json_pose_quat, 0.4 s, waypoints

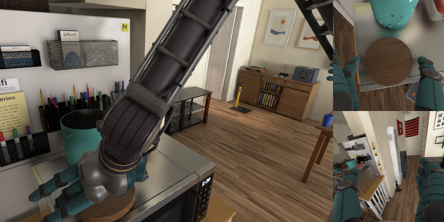R 607 -93 660, 38 92 -7, 90 -38 -19, 202, tips 0 -119 232, 37 116 235, 0 116 235, -37 116 235. L 8 887 371, 44 31 -84, 58 -82 0, 202, tips 0 120 232, 37 -164 207, 0 -117 235, -37 -163 207. Camera -453 718 825, 92 2 -39, 5 -100 7
{"right": {"position": [0.607, -0.093, 0.660], "rotation": [0.434, -0.645, -0.347, -0.525], "gripper": 0.202, "thumb": [0.000, -0.119, 0.232], "index": [0.037, 0.116, 0.235], "middle": [0.000, 0.116, 0.235], "ring": [-0.037, 0.116, 0.235]}, "left": {"position": [0.008, 0.887, 0.371], "rotation": [0.085, -0.915, -0.290, -0.268], "gripper": 0.202, "thumb": [0.000, 0.120, 0.232], "index": [0.037, -0.164, 0.207], "middle": [0.000, -0.117, 0.235], "ring": [-0.037, -0.163, 0.207]}}

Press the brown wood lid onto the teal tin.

{"right": {"position": [0.607, -0.095, 0.660], "rotation": [0.434, -0.644, -0.347, -0.526]}, "left": {"position": [0.008, 0.886, 0.363], "rotation": [0.088, -0.915, -0.287, -0.269], "middle": [0.000, -0.116, 0.234], "ring": [-0.037, -0.164, 0.207]}}
